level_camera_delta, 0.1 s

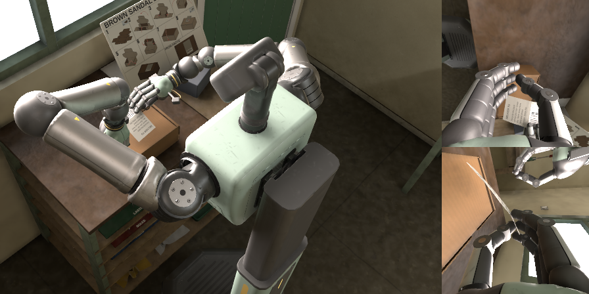R -180 1329 1097, -75 21 -62, -16 -98 -13, 0, tips 0 -7 144, 23 2 145, 0 7 147, -23 -1 145. L -233 1338 934, -13 98 12, -73 -18 66, 0, tips 0 9 145, 23 -2 146, 0 -6 147, -23 -2 146. Base. Camera 2348, 7 81 58, 100 -8 0

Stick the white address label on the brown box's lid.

R500503501500500499500t500505498i500498499m500492497r500500500 L503501502t500498499i500500500m500504499r500500500 B500500500
